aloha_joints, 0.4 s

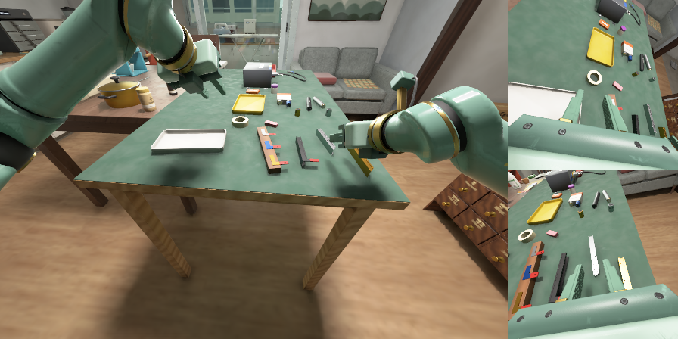R joints 107 41 -63 115 -163 91 26, 729 -132 62, 80 23 -56, 28 -96 0, 35. L joints 123 41 -62 101 -152 106 30, 746 197 149, 73 -10 -68, 8 -97 22, 36. Torso joints 11. Camera 329 16 278, 74 14 -66, 18 -98 0
[2.148, 0.711, -1.080, 1.757, -2.660, 1.849, 0.521, 0.33, 1.869, 0.713, -1.096, 2.011, -2.852, 1.582, 0.449, 0.32, 0.011]

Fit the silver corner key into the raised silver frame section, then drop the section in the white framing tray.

[2.404, 0.481, -1.416, 1.466, -2.703, 1.949, 0.603, 0.33, 1.869, 0.714, -1.094, 2.012, -2.850, 1.581, 0.448, 0.32, 0.011]
